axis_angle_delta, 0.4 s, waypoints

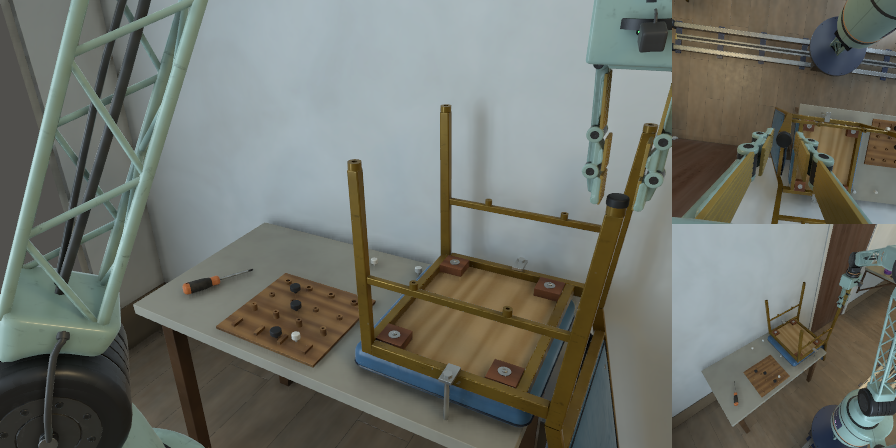R 116 -706 505, 0 0 -100, 74 67 0, 38. Base. Camera -447 -189 803, 87 -20 -44, -25 -97 -6

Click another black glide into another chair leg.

position: 0.6 0.3 2.1; rotation: 0.02 -0.02 1.00 0.3
base: 0.0 0.0 0.0
